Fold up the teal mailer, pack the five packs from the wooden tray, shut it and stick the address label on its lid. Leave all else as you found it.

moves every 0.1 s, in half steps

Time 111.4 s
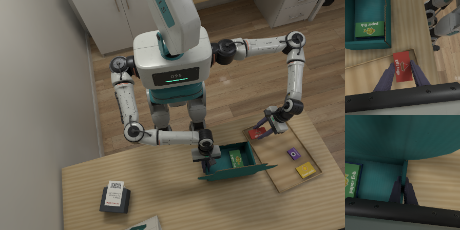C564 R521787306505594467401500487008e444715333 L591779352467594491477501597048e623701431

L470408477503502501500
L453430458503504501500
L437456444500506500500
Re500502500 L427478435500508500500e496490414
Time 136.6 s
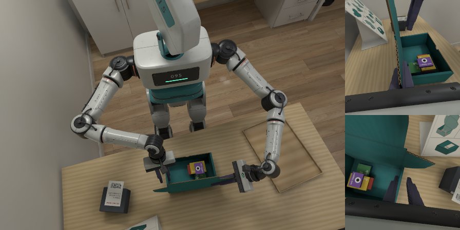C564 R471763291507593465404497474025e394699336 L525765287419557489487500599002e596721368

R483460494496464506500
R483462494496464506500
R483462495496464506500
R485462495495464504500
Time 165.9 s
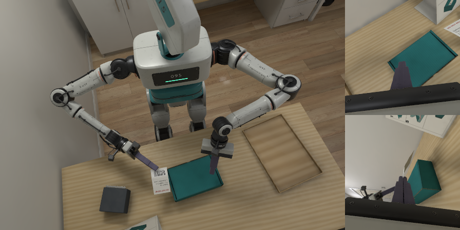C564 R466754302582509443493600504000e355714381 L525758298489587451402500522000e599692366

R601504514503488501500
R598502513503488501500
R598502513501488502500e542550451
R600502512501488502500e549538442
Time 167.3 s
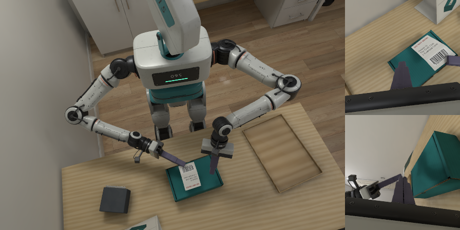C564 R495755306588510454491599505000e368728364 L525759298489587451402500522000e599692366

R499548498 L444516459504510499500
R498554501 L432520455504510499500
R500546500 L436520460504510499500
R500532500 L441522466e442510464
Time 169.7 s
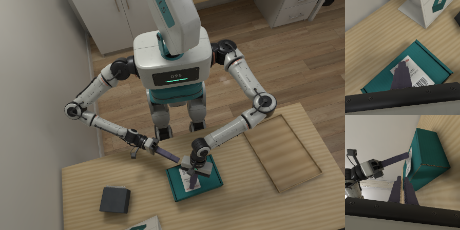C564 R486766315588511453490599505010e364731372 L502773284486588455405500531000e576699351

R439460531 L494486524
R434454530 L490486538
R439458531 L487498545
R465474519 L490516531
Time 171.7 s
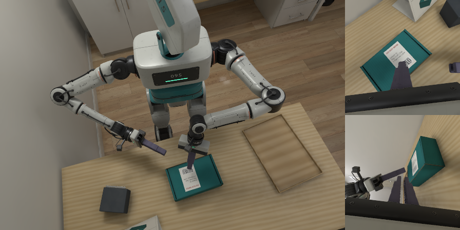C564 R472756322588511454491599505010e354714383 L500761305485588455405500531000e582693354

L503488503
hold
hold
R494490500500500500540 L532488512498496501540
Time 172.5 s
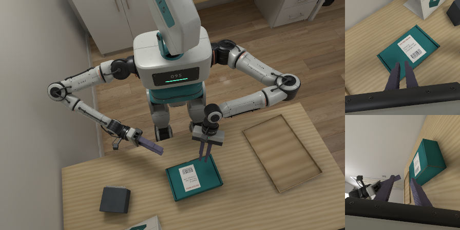C564 R469751322588511454490599505050e352710387 L518754313487587453403500526025e597688365

R485478501 L579472531500494500540
R485476501 L577472531498494501534
R485478501 L572474529
R492486501 L545484518499498498500
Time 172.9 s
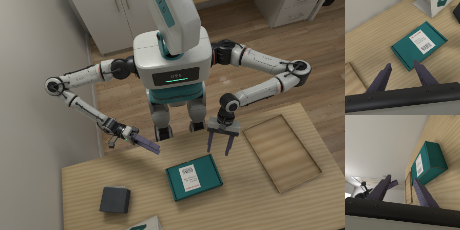C564 R465747322588511454490599505070e351705390 L534749319488586451403499522070e610688381

hold
hold
L499500498
hold
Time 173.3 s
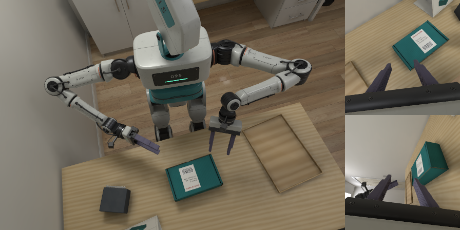C564 R465746322588511454490599505070e350705391 L534748320489587451402500522070e611688382

hold
hold
hold
hold
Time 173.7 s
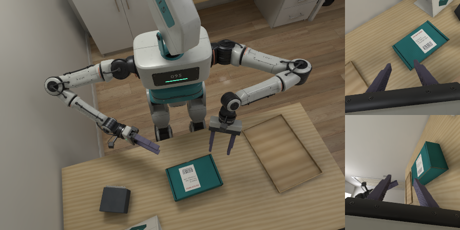C564 R465746322588511454490599505070e351705391 L535748320489587451402500522070e611688382

hold
hold
hold
hold
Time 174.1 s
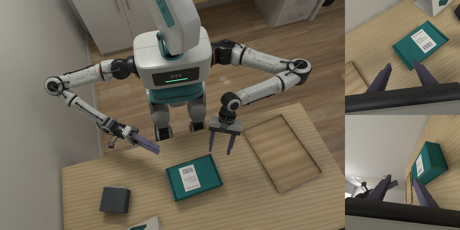C564 R465746322588511454490599505070e351705391 L535748319489587451402500522070e611688382

done
